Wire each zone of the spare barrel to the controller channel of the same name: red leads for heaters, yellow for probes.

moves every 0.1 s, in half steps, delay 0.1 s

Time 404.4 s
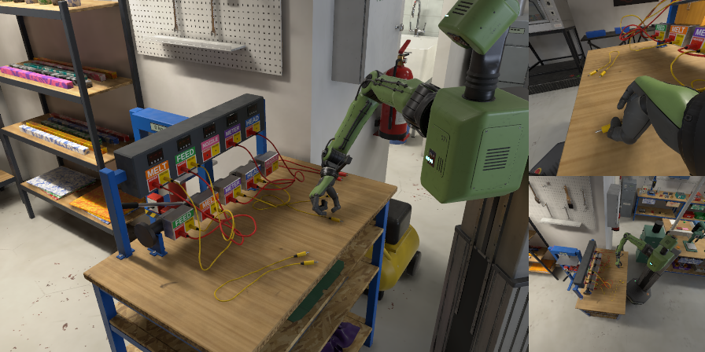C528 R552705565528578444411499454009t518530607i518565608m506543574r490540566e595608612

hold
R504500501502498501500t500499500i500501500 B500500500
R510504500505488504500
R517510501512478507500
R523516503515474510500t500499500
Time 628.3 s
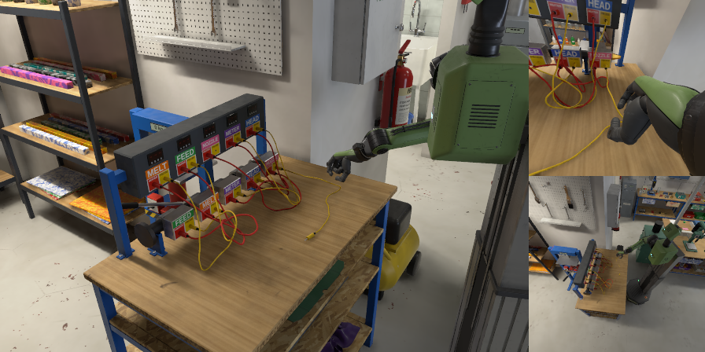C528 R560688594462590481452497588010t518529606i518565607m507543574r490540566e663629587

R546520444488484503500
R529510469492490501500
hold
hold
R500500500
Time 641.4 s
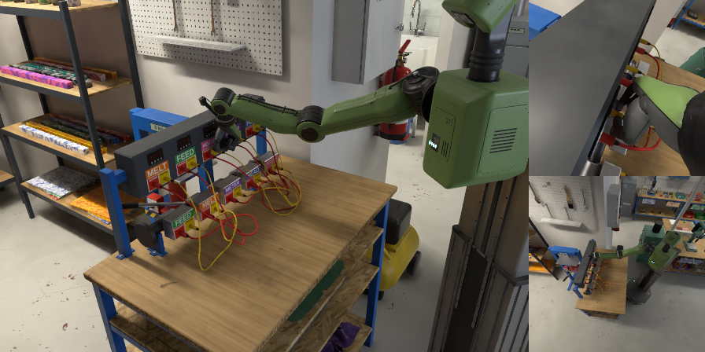C528 R459656595458590489554534577004t516533605i518559608m507545563r489543556e536620562

R532472492507500495500t501498501m500498507r500499505
R533478487511498499500t502500501m500499508r500499505
R530482485513494503500t501500501m499500506r501499505
R525482487518488509500m499500504r501499505
R523476490520484513500m500500503r500499504
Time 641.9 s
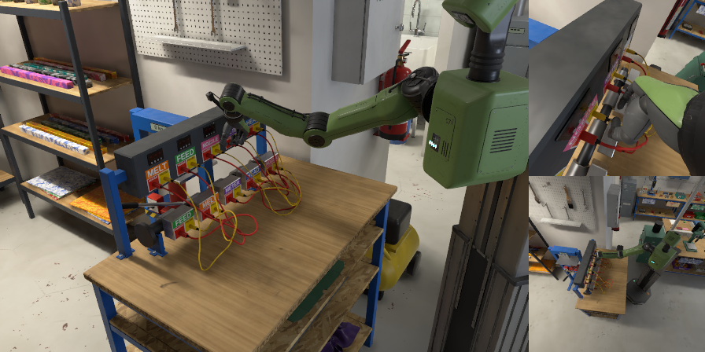C528 R467650592459591496552527581009t517530607i518565608m506544572r490541563e541626566

R520476490520482513500i500499500m500500502
R516478490515484510500
R508488493509490505500
hold
hold
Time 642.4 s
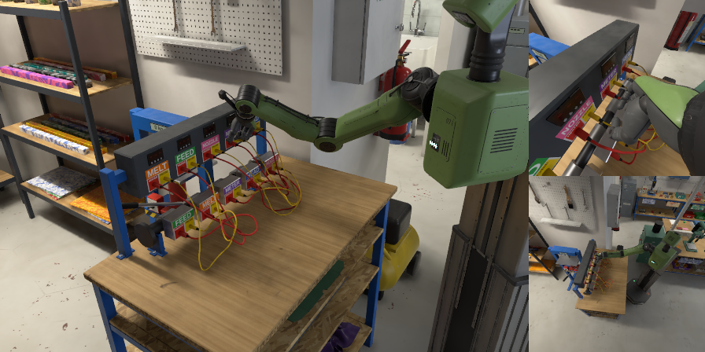C528 R471645591451587503539519590009t517530607i518564608m506543574r490540566e549633571

hold
R516492490510488503500t500496500i500504500
R536486480521476506500t499488501i498512500
R555492472528468504500t498487502i498513500
R570506466530464498500t498490501
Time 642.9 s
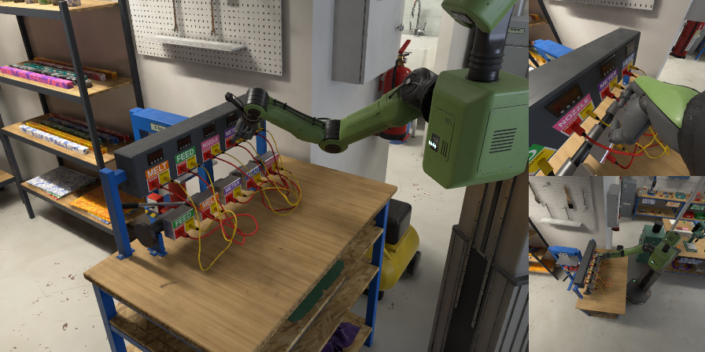C528 R474644589449586505531513594015t517525607i517569608m506543574r490540566e554636574

R579524460529462492500t499496499
R586538458525462487500
R589546458522466482500
R592550457517468478500
R592550457514468478500
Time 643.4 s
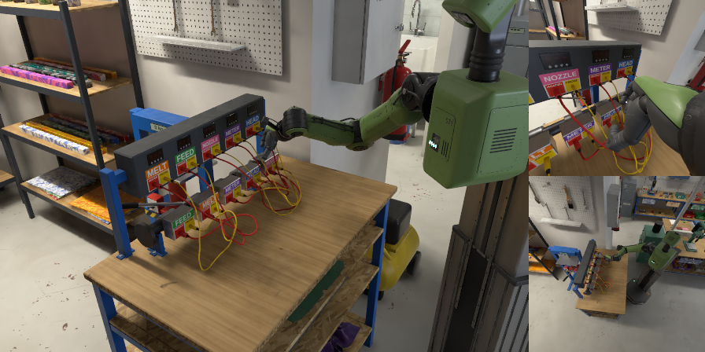C528 R497652578454588510495487599029t516516607i516578608m506544574r490540566e576640586

R590546459512470479500
R578538465508474481500
R562528472505480484500
R536516483
hold
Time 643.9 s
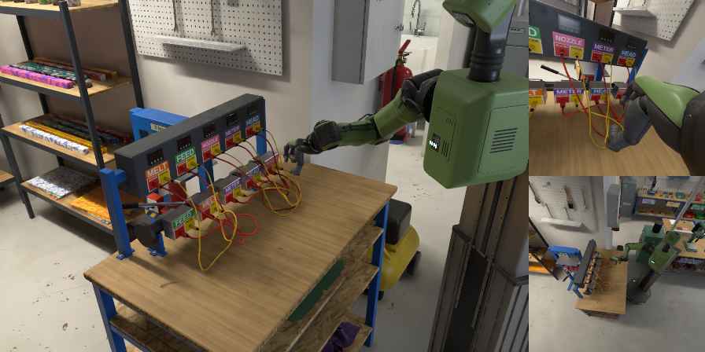C528 R517661570466593508471481594029t516516607i516578608m506544574r490540566e593639593

R500502497500500497500
hold
R498500499500500500500
hold
hold
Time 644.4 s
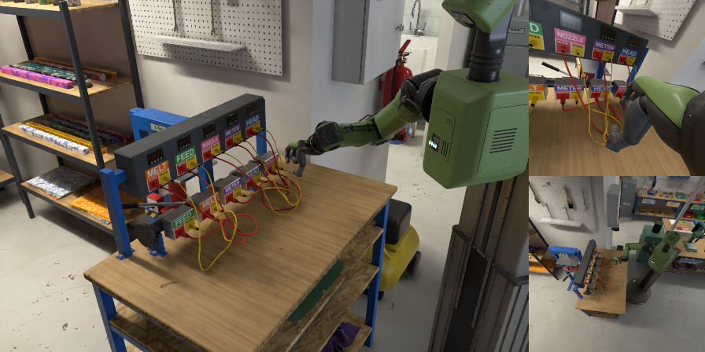C528 R519662569467594508469481593029t516516607i516578608m506544574r490540566e594639593

hold
hold
hold
hold
hold
